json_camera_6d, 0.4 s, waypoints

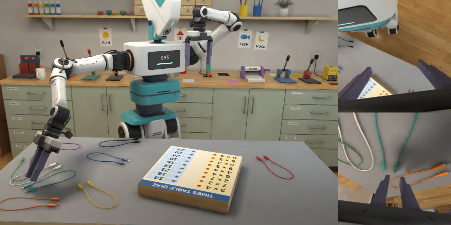R -525 244 1188, -38 92 -13, 73 21 -65, 28. L 154 -264 1648, -1 95 30, 85 -15 50, 128. Base. Camera 660, 1 -95 -30
{"right": {"position": [-0.525, 0.244, 1.188], "rotation": [0.573, 0.338, 0.746, 0.728, 0.207, -0.653], "gripper": 0.028}, "left": {"position": [0.154, -0.264, 1.648], "rotation": [-0.527, -0.263, 0.808, 0.850, -0.152, 0.505], "gripper": 0.128}, "base": [0.000, 0.000, 0.000]}

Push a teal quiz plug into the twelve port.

{"right": {"position": [-0.525, 0.291, 1.202], "rotation": [0.585, 0.344, 0.735, 0.711, 0.219, -0.668], "gripper": 0.028}, "left": {"position": [0.154, -0.264, 1.648], "rotation": [-0.527, -0.263, 0.808, 0.850, -0.152, 0.505], "gripper": 0.128}, "base": [0.000, 0.000, 0.000]}
